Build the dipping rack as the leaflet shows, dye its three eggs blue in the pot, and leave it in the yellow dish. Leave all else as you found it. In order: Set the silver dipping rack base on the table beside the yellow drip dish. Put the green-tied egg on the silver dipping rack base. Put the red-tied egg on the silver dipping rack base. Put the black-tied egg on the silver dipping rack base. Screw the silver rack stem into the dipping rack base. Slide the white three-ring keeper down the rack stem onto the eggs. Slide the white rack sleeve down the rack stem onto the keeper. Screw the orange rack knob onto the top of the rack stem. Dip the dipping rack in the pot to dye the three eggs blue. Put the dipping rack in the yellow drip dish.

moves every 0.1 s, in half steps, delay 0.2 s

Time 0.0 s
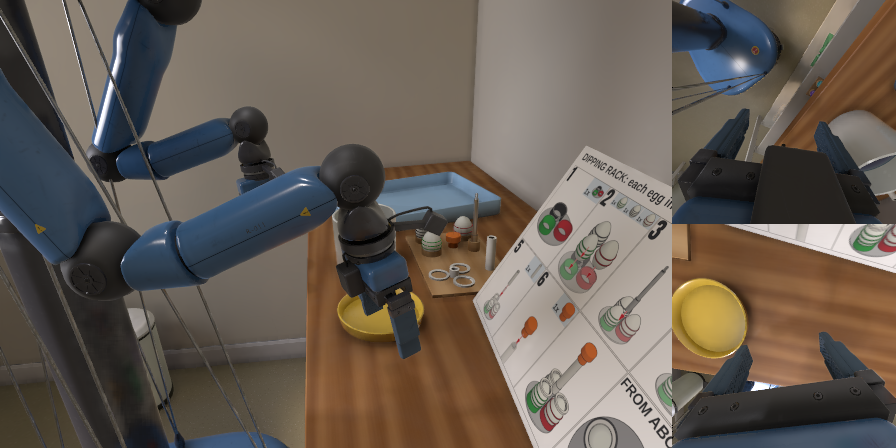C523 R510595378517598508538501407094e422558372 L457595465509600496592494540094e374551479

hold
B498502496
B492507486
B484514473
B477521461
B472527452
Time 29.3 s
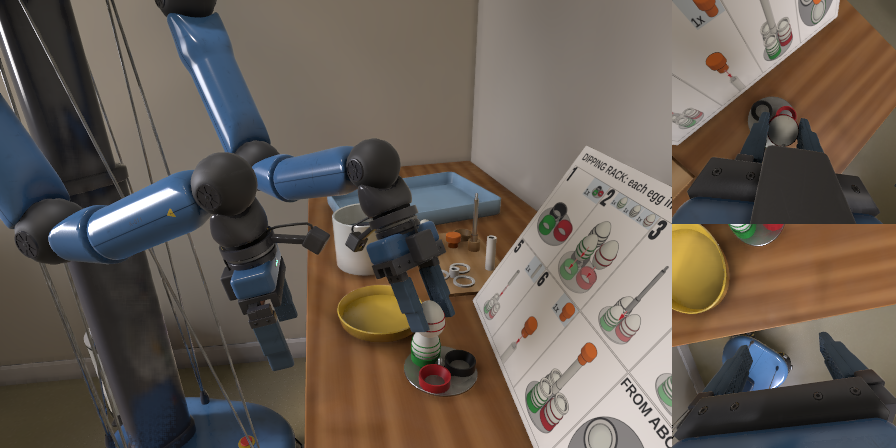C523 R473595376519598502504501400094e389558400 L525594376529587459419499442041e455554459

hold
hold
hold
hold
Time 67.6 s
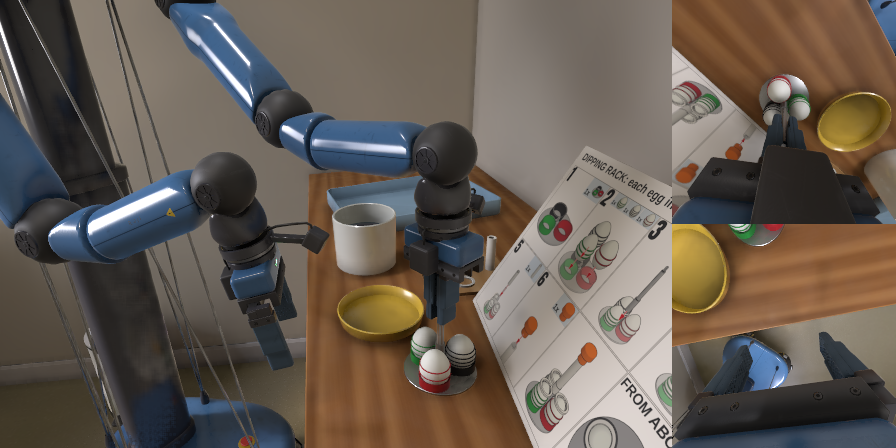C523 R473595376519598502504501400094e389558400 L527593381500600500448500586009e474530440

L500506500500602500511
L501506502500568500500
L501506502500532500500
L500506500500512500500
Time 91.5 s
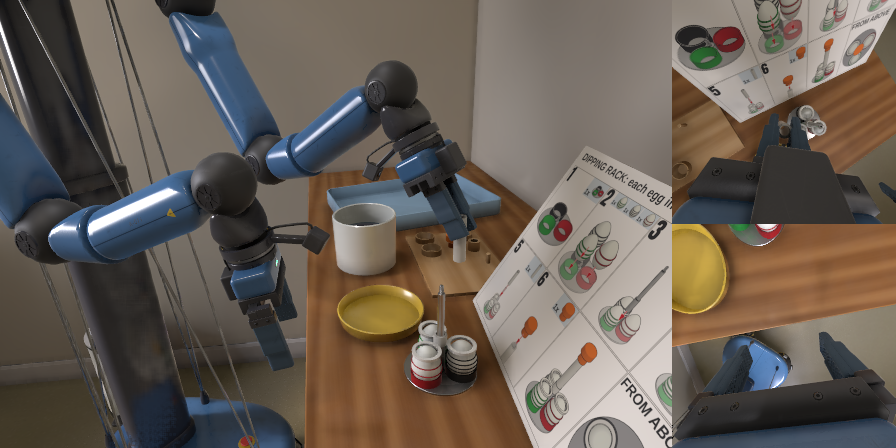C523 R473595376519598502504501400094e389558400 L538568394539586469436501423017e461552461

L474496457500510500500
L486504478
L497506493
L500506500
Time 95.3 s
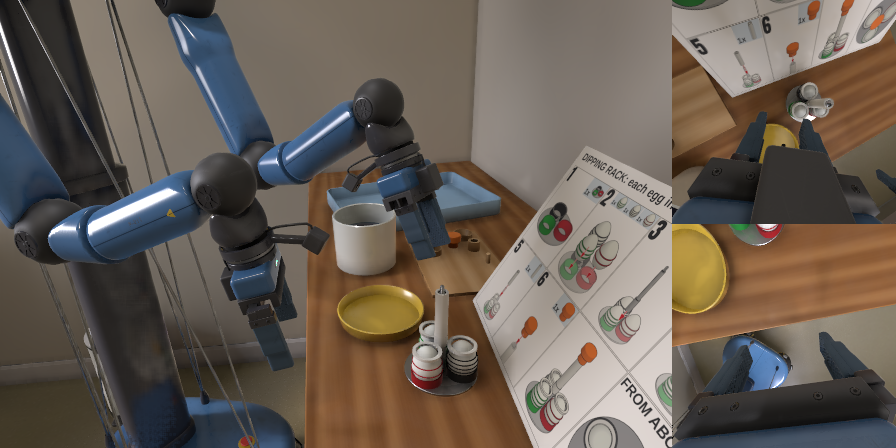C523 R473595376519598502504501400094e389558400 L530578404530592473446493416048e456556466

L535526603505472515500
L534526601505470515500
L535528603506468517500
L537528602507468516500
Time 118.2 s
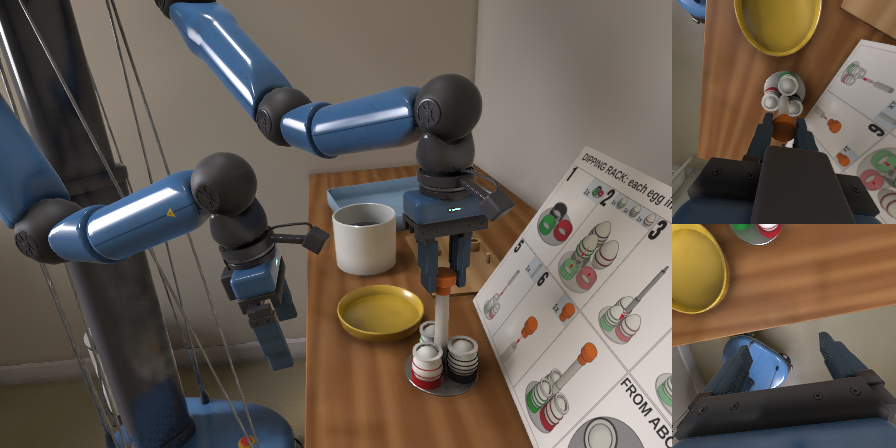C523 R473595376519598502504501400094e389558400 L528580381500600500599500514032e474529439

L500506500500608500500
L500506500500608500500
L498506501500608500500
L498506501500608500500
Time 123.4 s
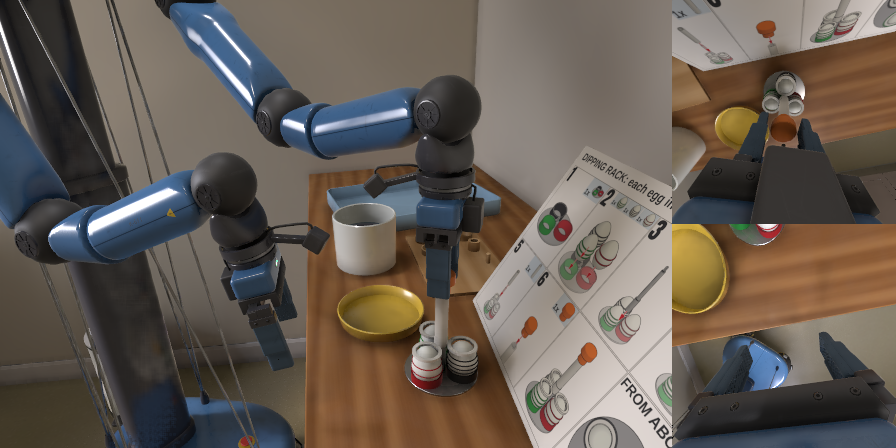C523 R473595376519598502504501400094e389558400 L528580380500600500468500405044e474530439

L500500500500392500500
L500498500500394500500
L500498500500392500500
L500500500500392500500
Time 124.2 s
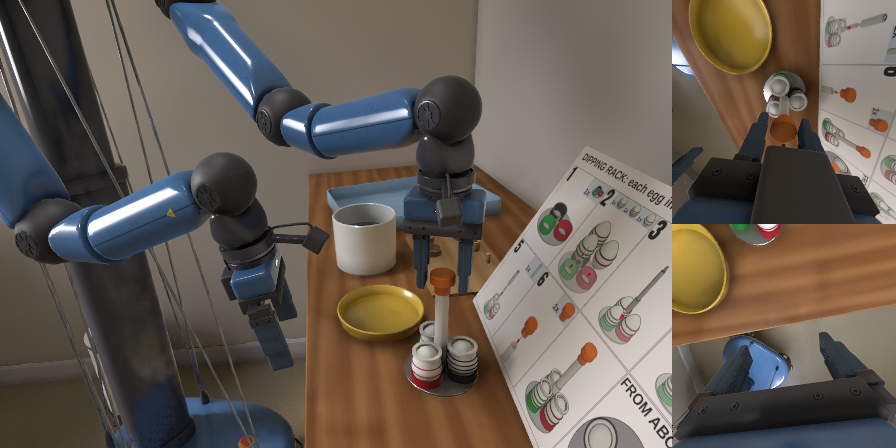C523 R473595376519598502504501400094e389558400 L528581381500600500597500474044e474529439

L500500500499432498500
L500498500499468498500
L498498501500490500500
hold
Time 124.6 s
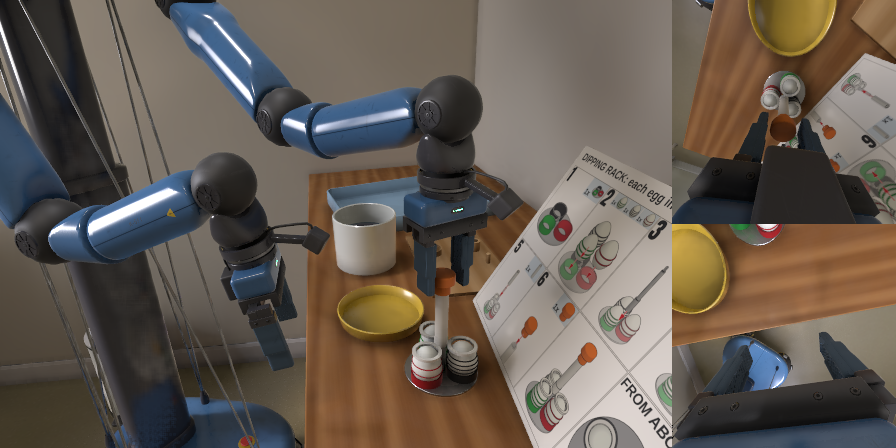C523 R473595376519598502504501400094e389558400 L528580380500600500591500542043e474529439

hold
L498500501500500500492
hold
hold
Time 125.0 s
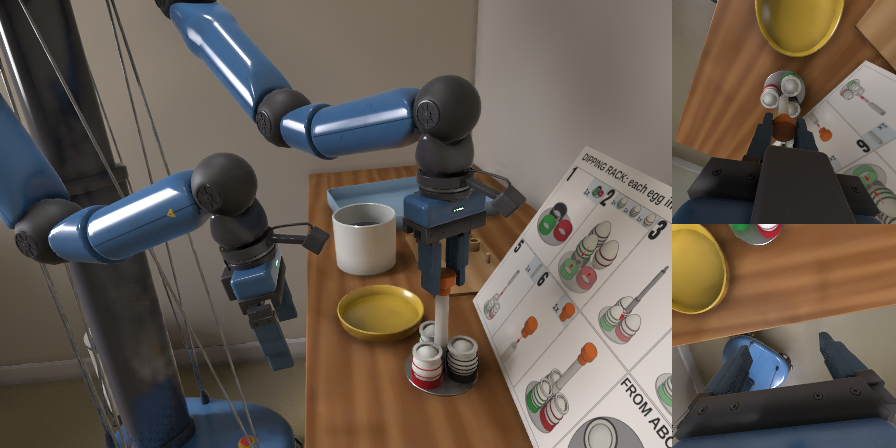C523 R473595376519598502504501400094e389558400 L528580380500600500589500546032e474530439

L500500500501542502504
L500502500501582502500
L498502501500596500500
L498504501500598500500
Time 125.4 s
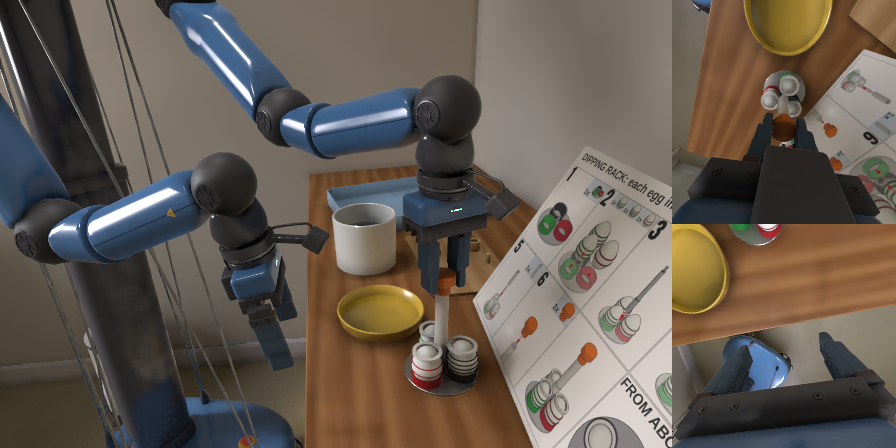C523 R473595376519598502504501400094e389558400 L528580380500600500597500526032e474529439

L500504500501598502500
L500506500501598502500
L500506500500598500500
L501506502500598500500
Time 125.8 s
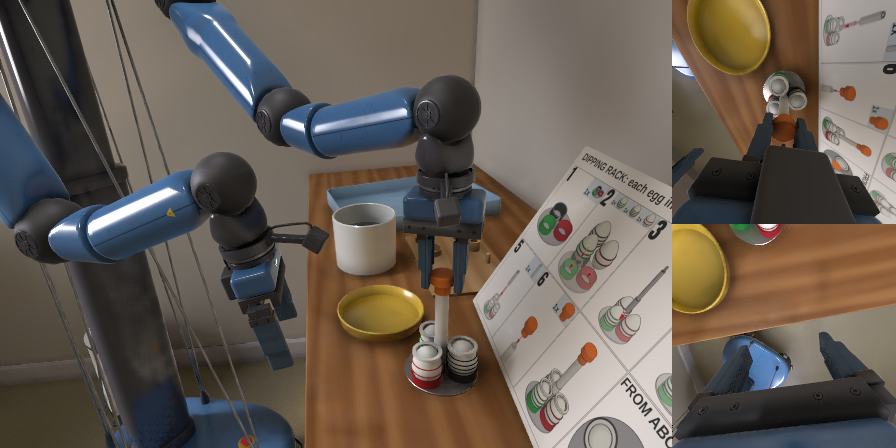C523 R473595376519598502504501400094e389558400 L528580380500600500589500455032e474529439

L501506502500598500500
L500506500500598500500
L500506500500598500500
L500506500500598500500
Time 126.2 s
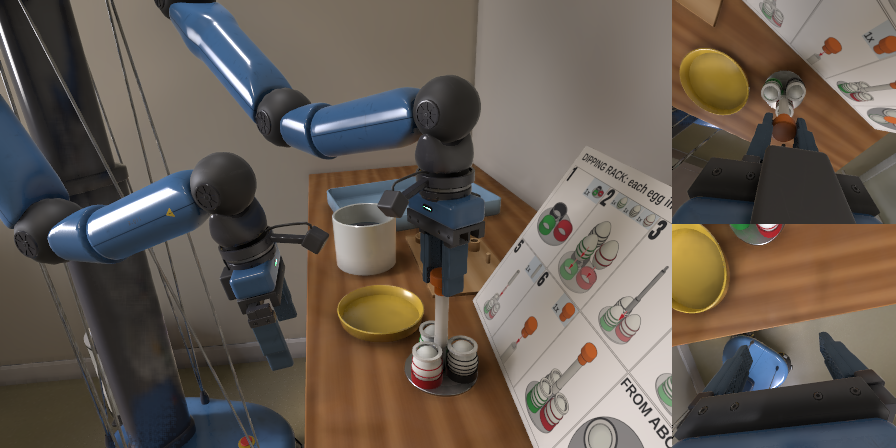C523 R473595376519598502504501400094e389558400 L528581381500600500535500406032e474530439

L500506500500598500500
L500506500500598500500
L500506500502598499500
L501506502502592499500
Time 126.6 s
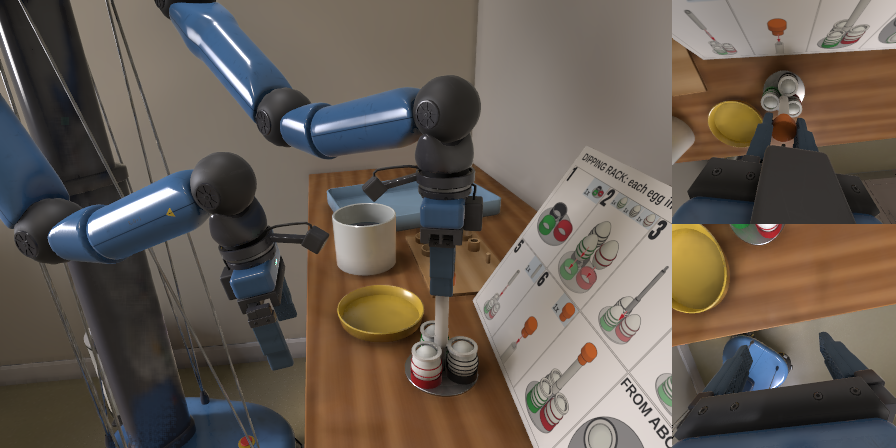C523 R473595376519598502504501400094e389558400 L528581380500600500463500407032e474530439

L499506503502558499500
hold
hold
L501506502
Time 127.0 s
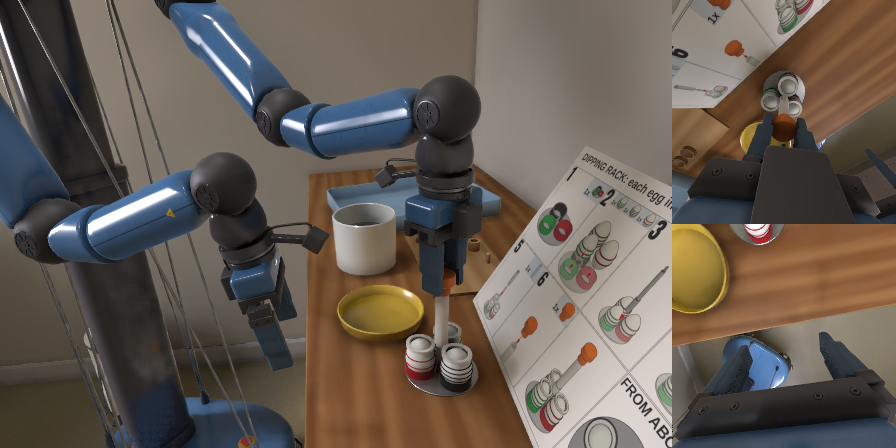C523 R473595376519598502504501400094e389558400 L528581380500600500421500439032e474530439

L501506502502500499516
hold
hold
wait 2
L500500500500500500500
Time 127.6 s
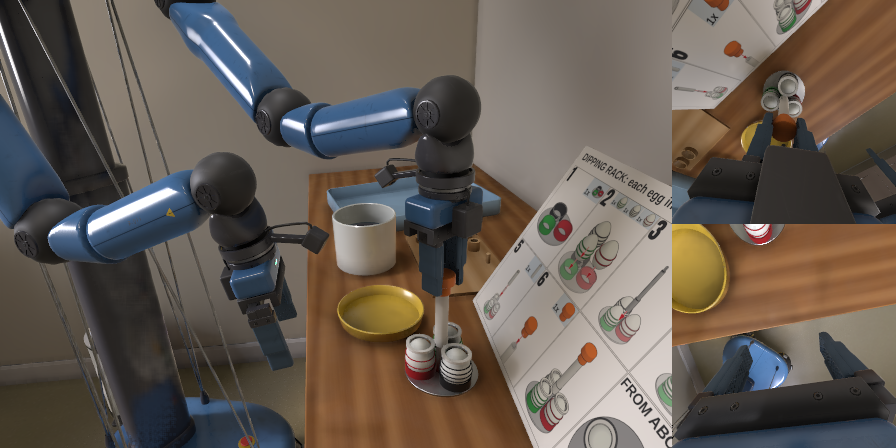C523 R473595376519598502504501400094e389558400 L528581381500600500420500439039e474530439

hold
L500498500497500497500
L500498500492500493500
L502500499486498489500
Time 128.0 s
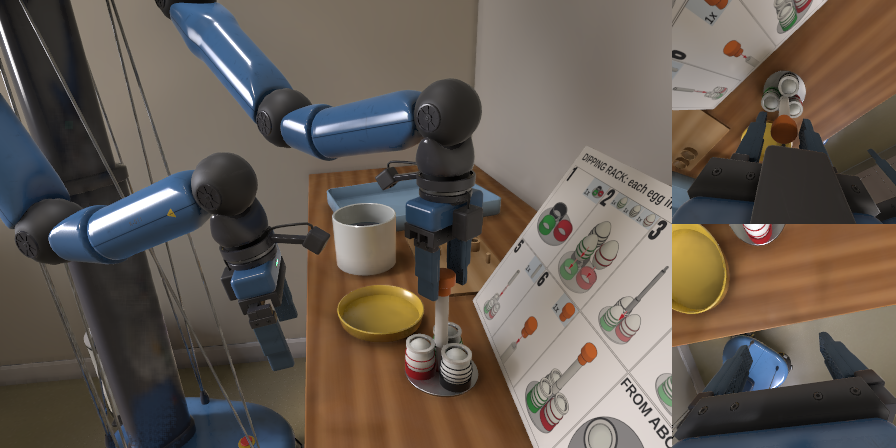C523 R473595376519598502504501400094e389558400 L528581381500600500420500440048e474530439

L503498497480498485500
L503498497477498482500
L501496497473498479500
L501496497470500478500
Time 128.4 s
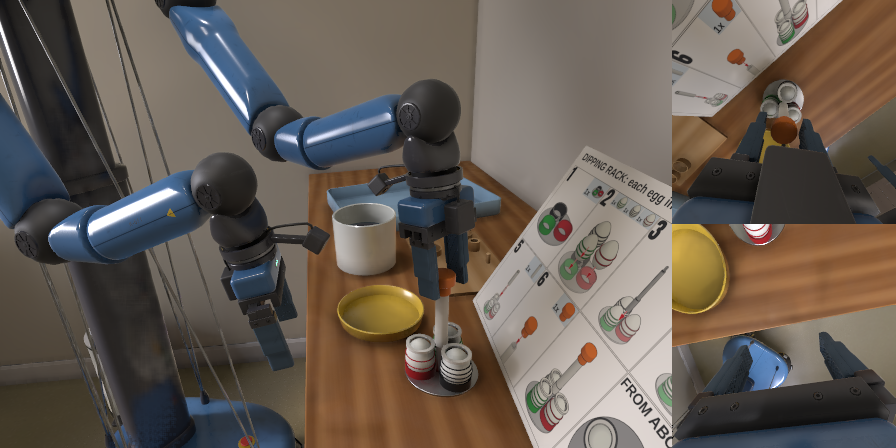C523 R473595376519598502504501400094e389558400 L528581380510599488421500439048e470537444

L501494497472500477500
L503494497476498480500
L501496497479498483500
L502498499484500488500
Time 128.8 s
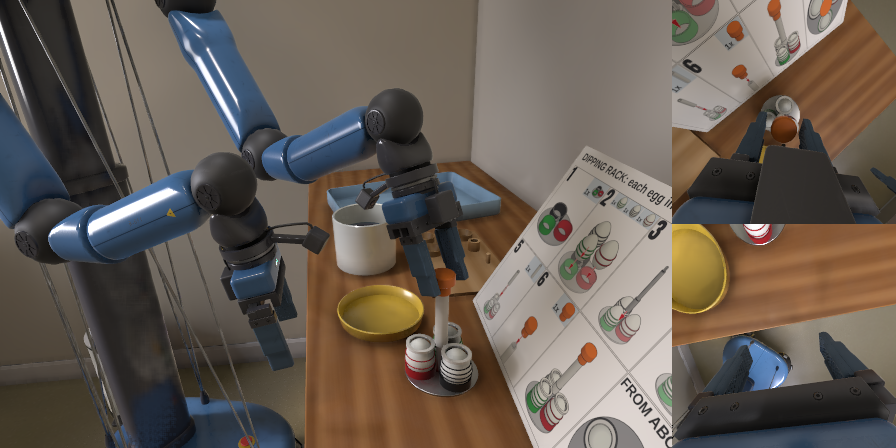C523 R473595376519598502504501400094e389558400 L529580379526591468421501438048e462548453

L502498499490500493500
hold
L500500500497500499460
L498502501499500498460
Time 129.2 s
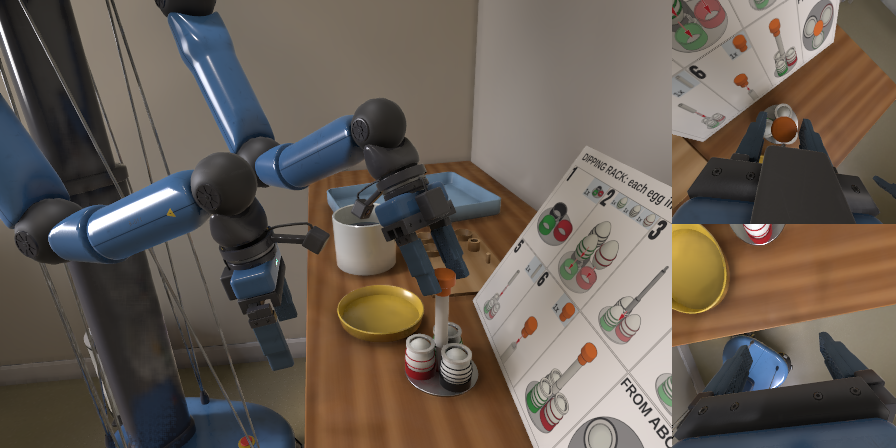C523 R473595376519598502504501400094e389558400 L529579379533585459422500438048e457553458

L498502501500500500460
hold
L500500500
L500500500500500500464
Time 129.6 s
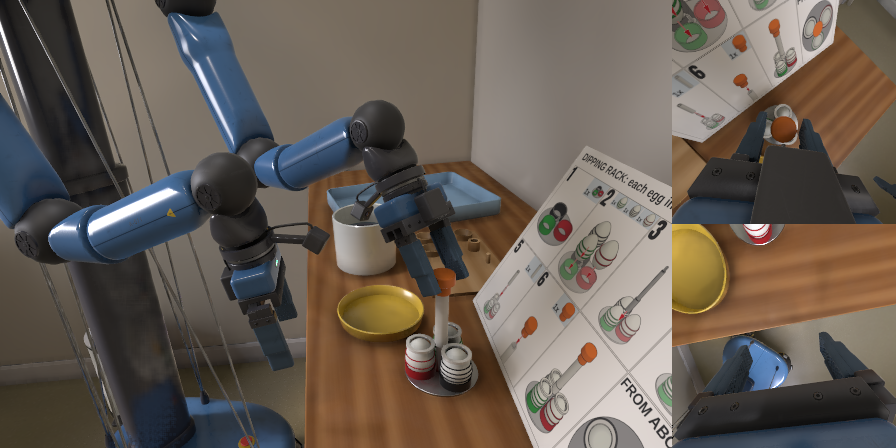C523 R473595376519598502504501400094e389558400 L529580379533585459422500438044e457553459

hold
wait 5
L500484500
L500466504500498500500
L499450527499492498500
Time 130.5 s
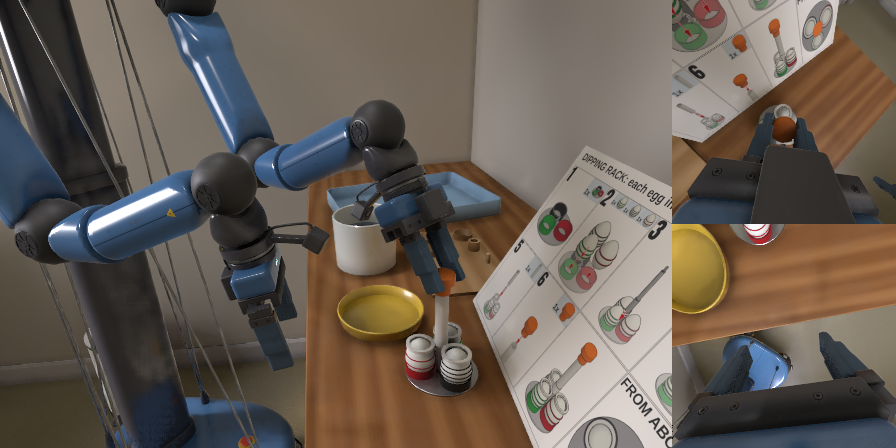C523 R473595376519598502504501400094e389558400 L529580379533585459422500438032e457553459

L494446555499488498500
L491450578499484498500
L492456589499484498500
L493468582500486500500
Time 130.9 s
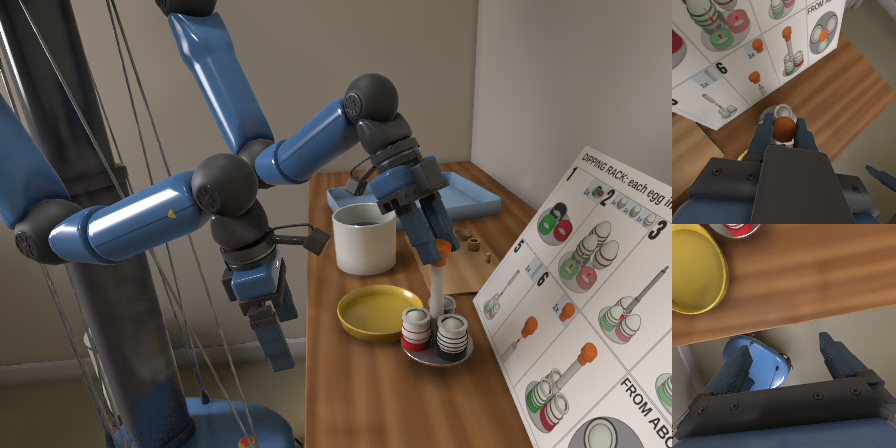C523 R473595375519598502504501400094e389558400 L528570387536585461426500433032e457554460

L495476562500488500500
L498486536500492500500
L499492518500496500500
hold
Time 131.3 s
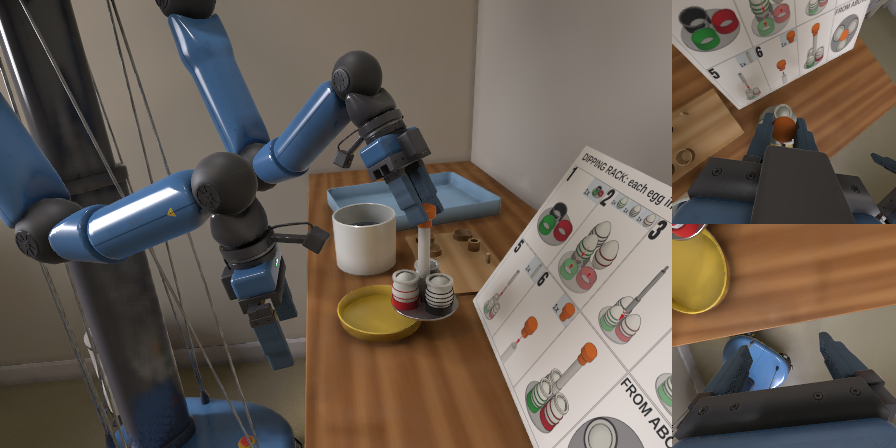C523 R473595376519598502504501400094e389558400 L527564403539585465433500426032e454557467

hold
hold
hold
hold
hold
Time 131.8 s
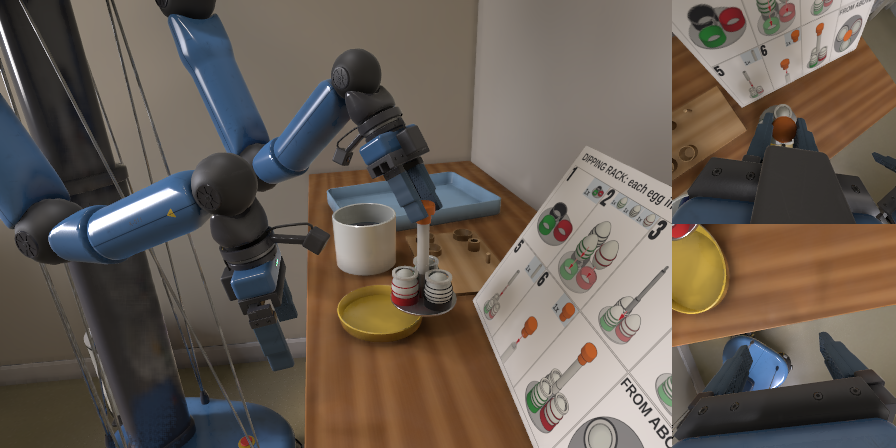C523 R473595376519598502504501400094e389558400 L527564404539585466434500425032e454558468

B495497500
B487492500
L495494502499500498500 B478486500
B470481499
B462477499
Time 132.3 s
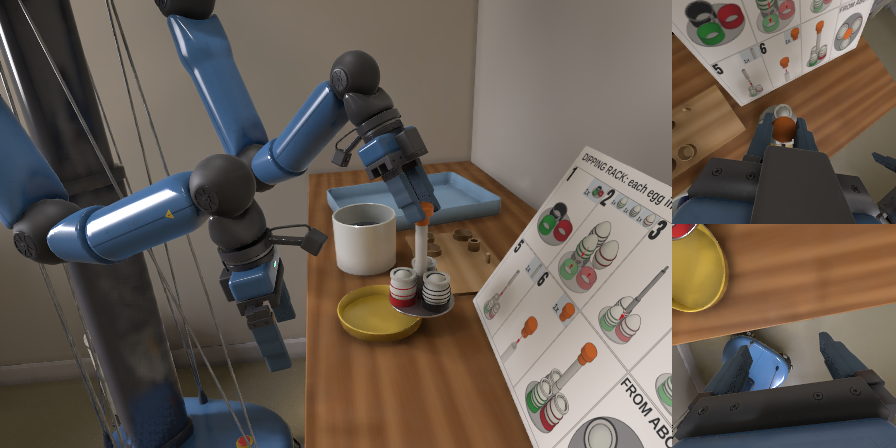C523 R472596376519598502504501400094e386558400 L526565404539585466434500425032e451558468

B457473499
B453471499
B451470499
B451470499
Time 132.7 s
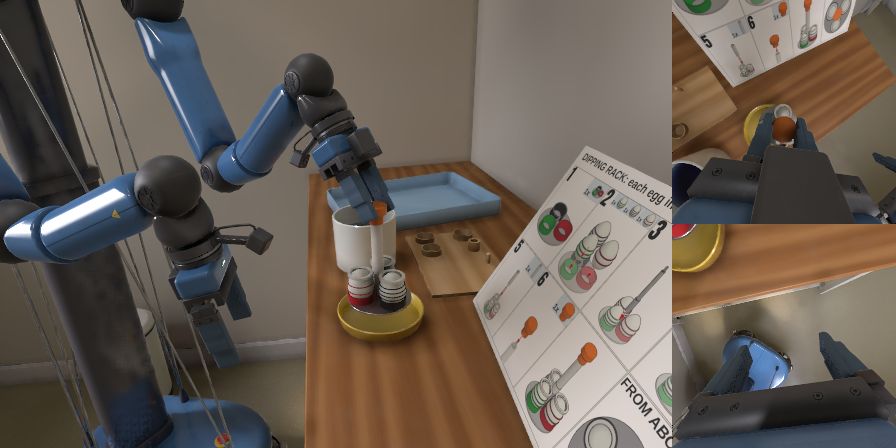C523 R452595379519598502504501400094e368558403 L506564407540585465434500425032e432558471

B452470499
B454471499
B459474499
L500498500 B465478500
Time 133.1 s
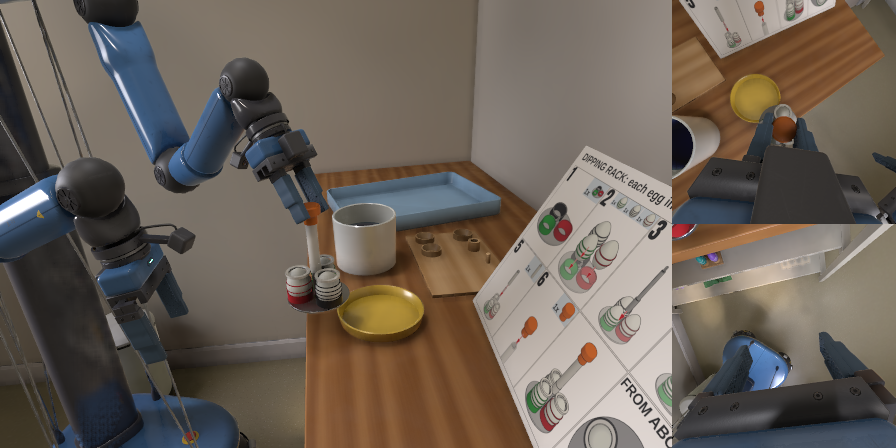C523 R427595383519598502504501400094e343558407 L481564411540585465434500425032e407558475

B472483500
B480488500
B488493499
hold
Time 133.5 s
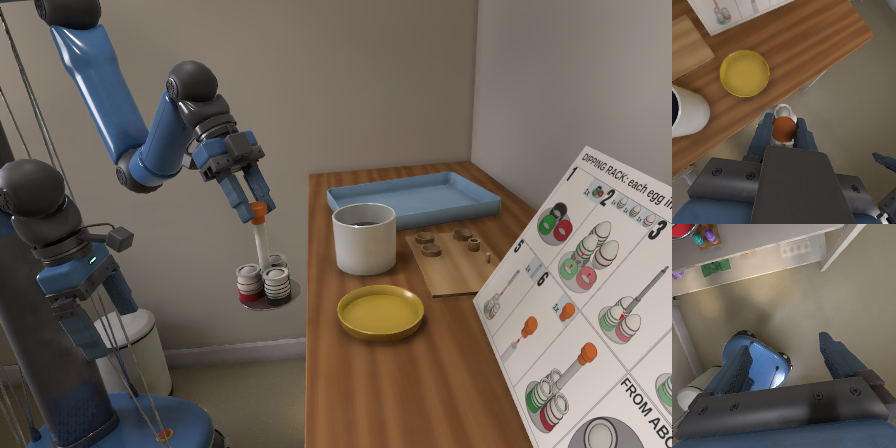C523 R407595386520598502504501400094e324558410 L461563414540585465433501425032e389558478

hold
hold
hold
hold
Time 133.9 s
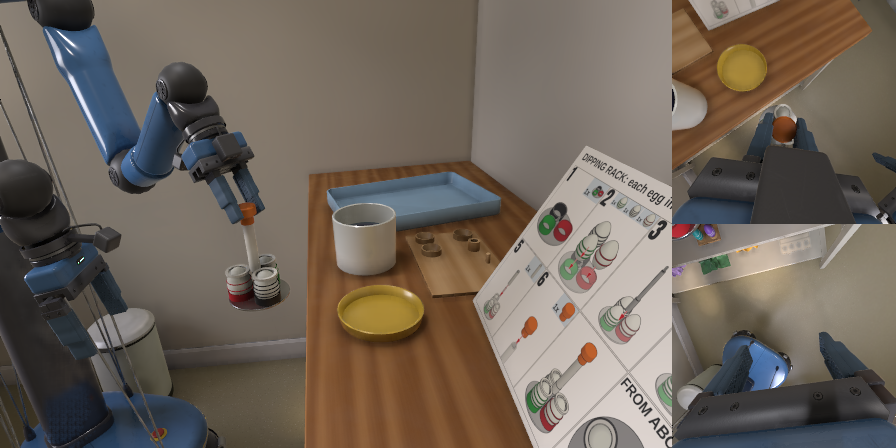C523 R404595386519598502503501400094e320558411 L458564414540585465433500425032e385558479

hold
B500500500
hold
hold
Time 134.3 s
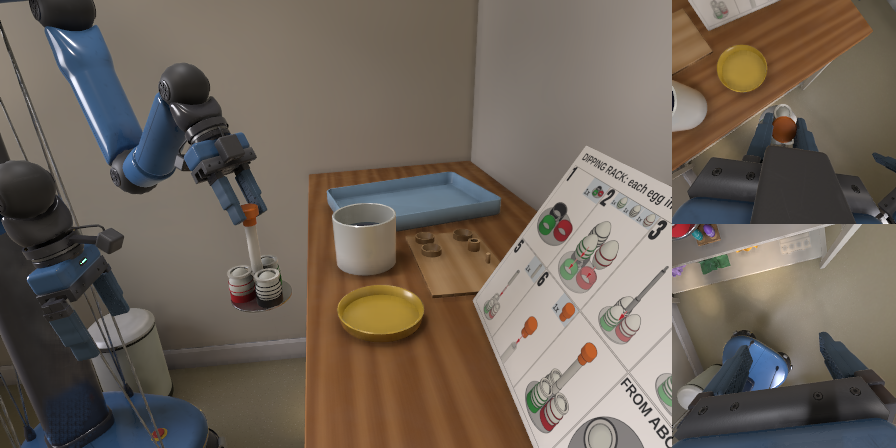C523 R404595386519598502503501400094e320558411 L458564414540585465433500425032e385558479

L509488511500498500500
L518476525500494500500
L532462540499492498500
L542452553499490498500
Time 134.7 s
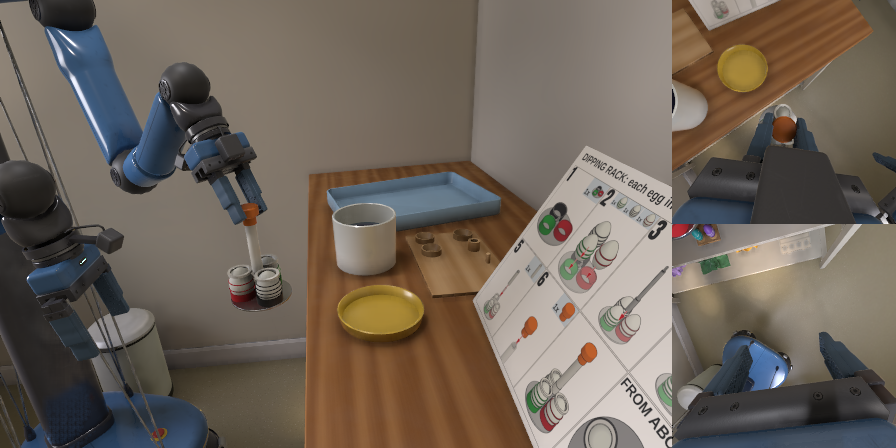C523 R405595386519598502503501400094e320558411 L459563415540585466434500425032e386558479

L552450560500486500500
L557452566500486500500
L559454567499486498500
L558458570499484498500
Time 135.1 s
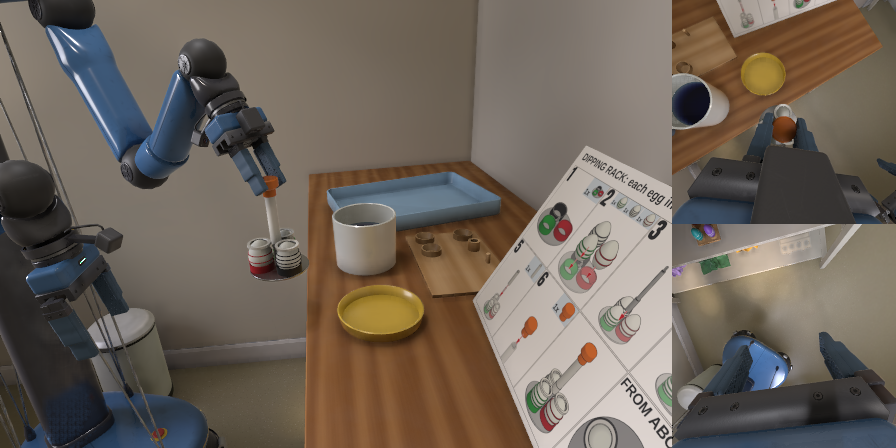C523 R404595386519598502504501400094e320558411 L468554425542585469440500420032e393555479

L559462572499482498500
L560468574500482500500
L560474574500482500500
L563480575500480500500
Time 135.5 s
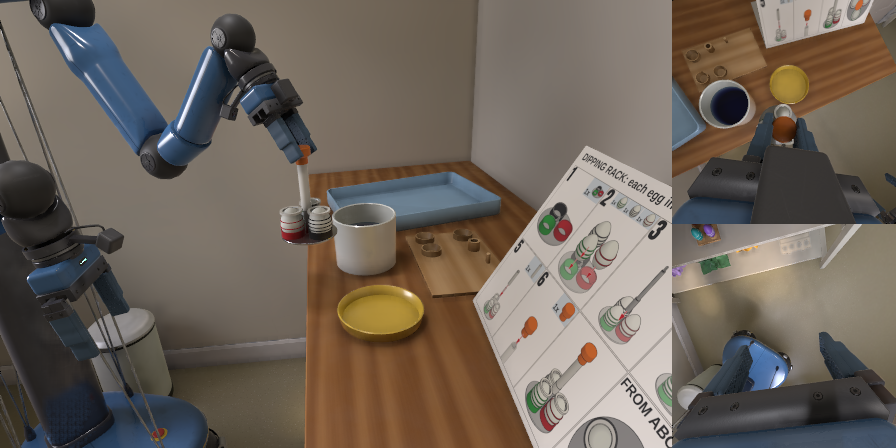C523 R405595386519598502504501400094e320558411 L482546441546585474450500413032e403551482

L563488575501478497500
L559494572501480497500
L547504560500484500500
L533512542500488500500
